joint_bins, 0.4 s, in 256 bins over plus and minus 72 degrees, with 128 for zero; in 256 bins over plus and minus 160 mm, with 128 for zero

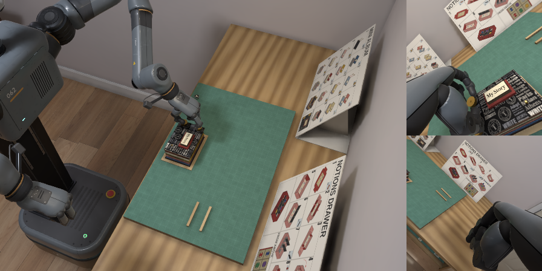R joints 73 126 -66 126 -71 52 -168, 439 -302 287, 0 0 -100, 99 17 0, 0, tips 23 44 80, 23 47 124, 6 44 75, -13 41 66. L joints 86 81 -105 129 38 -56 94, 558 194 113, 3 2 -100, -100 -7 -4, 11, tips 18 -27 107, 26 -66 109, 6 -44 73, -13 -41 65. Torso joints 637. Base. Camera 921 -566 1205, -22 54 -81, 93 38 0

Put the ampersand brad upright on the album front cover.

128 128 127 128 128 127 127 1 128 128 128 128 128 128 128 128 128 128 128 128 126 153 114 125 133 171 80 37 128 128 128 128 128 128 128 128 128 128 128 128 129 128 128 128
